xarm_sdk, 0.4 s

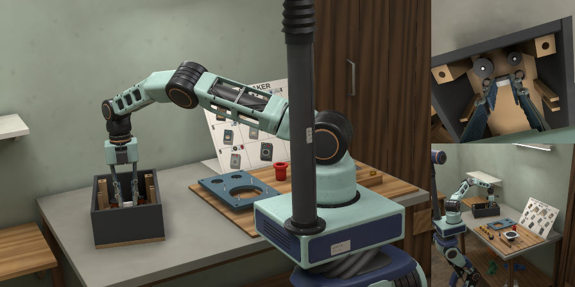R 605 327 53, 0 0 -100, -30 -95 0, 29. Base. Camera -1165 812 796, 87 -39 -31, -43 -90 -7
arm.set_servo_cartesian([604.9, 327.2, 53.1, -179.9, 0.1, -17.3])
arm.set_gripper_position(177)
base.move(0.0, 0.0, 0.0)

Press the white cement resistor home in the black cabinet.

arm.set_servo_cartesian([604.9, 327.2, 39.5, -180.0, 0.1, -17.3])
arm.set_gripper_position(99)
base.move(0.0, -0.1, 0.0)
